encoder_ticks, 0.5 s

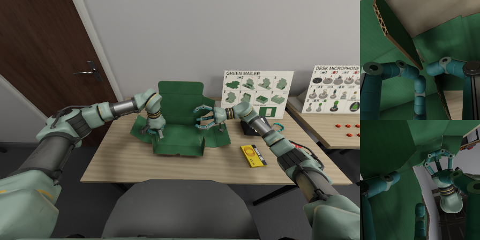R joints 49 35 -45 75 -81 77 44, 566 -86 915, 6 95 -30, -63 27 73, 71, tips 0 -44 145, 37 21 145, -37 21 145. L joints 75 28 -83 94 -139 110 118, 516 126 842, 1 -1 -100, 2 100 -1, 10, tips 0 19 129, 9 -5 127, -9 -5 127. Torso joints 339. Base. Head 1 45. Camera 102 1 1376, 70 1 -71, 1 -100 0
2603,2441,1535,2902,1123,2929,2547,71,0,-44,145,37,21,145,-37,21,145,2903,2372,1108,3113,466,3298,3386,10,0,19,129,9,-5,127,-9,-5,127,339,0,0,2048,2055,2563

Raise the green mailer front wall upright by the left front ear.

2597,2429,1529,2868,1128,2945,2528,84,0,-63,145,38,21,146,-37,22,146,2910,2408,1112,3237,465,3341,3450,15,0,14,133,14,-8,132,-14,-8,132,338,0,0,2048,2055,2563
